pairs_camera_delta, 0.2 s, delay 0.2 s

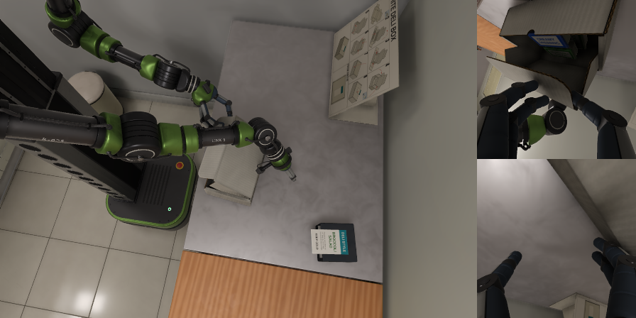R 155 19 1073, 22 19 96, -58 -77 29, 110, tips 0 -64 145, 12 64 147, -12 63 147. L -48 -125 1011, 58 81 7, 72 -55 42, 36, tips 0 26 144, 12 -36 147, -12 -18 144. Base. Camera 1084, -2 -34 -94

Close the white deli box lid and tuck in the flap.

R: position x=+0 y=+0 z=+0 grip=+2 thumb thumb_x=+0 thumb_y=+0 thumb_z=+0 index index_x=+0 index_y=+4 index_z=-1 middle middle_x=+0 middle_y=+0 middle_z=+0 | L: position x=+1 y=+1 z=+11 rotation rx=-11.2 ry=+4.8 rz=-6.9 grip=+7 thumb thumb_x=+0 thumb_y=+5 thumb_z=+1 index index_x=+0 index_y=+5 index_z=+0 middle middle_x=+0 middle_y=-12 middle_z=+2 | base forward=+0 left=+0 turn_left=+0.0
